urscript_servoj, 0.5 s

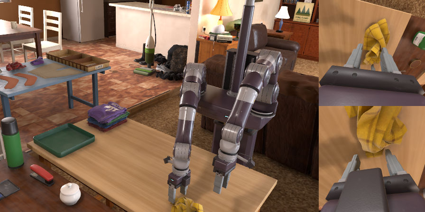R joints -27 74 17 45 -1 43 -57, 529 45 834, 1 -1 -100, 100 -9 1, 68. L joints 5 17 69 49 1 37 -95, 514 224 964, 14 0 -99, 99 -1 14, 47. Torso joints 803. Base. Camera 1432 581 1711, -74 -54 -40, -60 80 5
servoj([-0.4677, 1.2926, 0.3049, 0.7862, -0.0149, 0.7547, -0.9981]) # right
rq_move(71) # right
servoj([0.0794, 0.2942, 1.2114, 0.8530, 0.0102, 0.6426, -1.6646]) # left
rq_move(128) # left
set_torso([0.803])
set_base([0.000, 0.000, 0.0000])

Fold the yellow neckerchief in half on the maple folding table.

servoj([-0.4543, 1.3598, 0.2799, 0.7325, -0.0140, 0.7537, -0.9891]) # right
rq_move(82) # right
